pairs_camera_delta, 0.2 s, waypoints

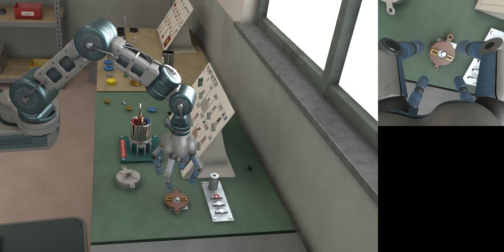R -41 151 1350, -9 86 50, 94 24 -24, 86, tips 0 -52 158, 52 0 157, 0 52 157, -52 0 158. Base. Camera 919, 8 -86 -50

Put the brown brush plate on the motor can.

position x=+4 y=+33 z=+8 rotation rx=-0.3 ry=-0.1 rz=-0.6 grip=+1 thumb thumb_x=+0 thumb_y=+0 thumb_z=+0 index index_x=+0 index_y=+0 index_z=+0 middle middle_x=+0 middle_y=+0 middle_z=+0 ring ring_x=+0 ring_y=+0 ring_z=+0 | base forward=+0 left=+0 turn_left=+0.0
